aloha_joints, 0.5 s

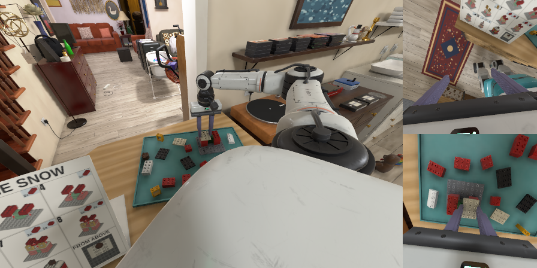R joints 78 90 -87 92 90 -81 -129, 370 -559 73, 0 0 -100, 75 66 0, 40. L joints -2 128 44 120 -37 99 -130, 269 258 383, 0 0 -100, 0 -100 0, 128. Torso joints 375. Base. Head -60 40. Camera 112 -74 533, 38 -66 -65, -87 -50 0
[-0.040, 2.230, 0.774, 2.086, -0.643, 1.725, -2.260, 1.00, 1.369, 1.564, -1.516, 1.604, 1.565, -1.421, -2.253, 0.32, 0.375, 0.000, 0.000, 0.000, -1.051, 0.701]

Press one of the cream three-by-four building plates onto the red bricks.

[-0.040, 2.230, 0.774, 2.087, -0.644, 1.724, -2.260, 1.00, 1.362, 1.556, -1.519, 1.599, 1.559, -1.419, -2.249, 0.43, 0.375, 0.000, 0.000, 0.000, -1.049, 0.701]
